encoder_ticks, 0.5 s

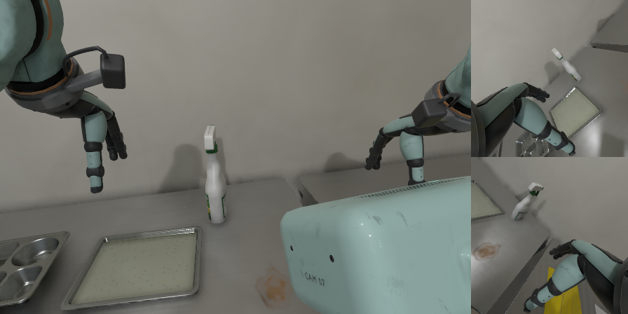R joints 160 72 -75 110 156 -126 121, 400 -114 1176, 0 4 -100, 100 0 0, 81, tips 13 -10 103, 18 89 104, 3 90 105. L joints 160 88 -75 94 164 -146 102, 425 284 1235, 0 0 -100, -100 0 0, 81, tips 13 10 103, 18 -89 104, 3 -90 105. Torso joints 99. Camera 89 151 1373, 91 -10 -39, -14 -99 -7
3870,2868,1198,3300,3821,612,3424,81,13,-10,103,18,89,104,3,90,105,3866,3050,1199,3118,3918,383,3212,81,13,10,103,18,-89,104,3,-90,105,99

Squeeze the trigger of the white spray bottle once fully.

3654,2816,1317,3220,3547,822,3352,81,13,-10,103,18,89,104,3,90,105,3870,3049,1197,3118,3921,381,3215,81,13,10,103,18,-89,104,3,-90,105,98
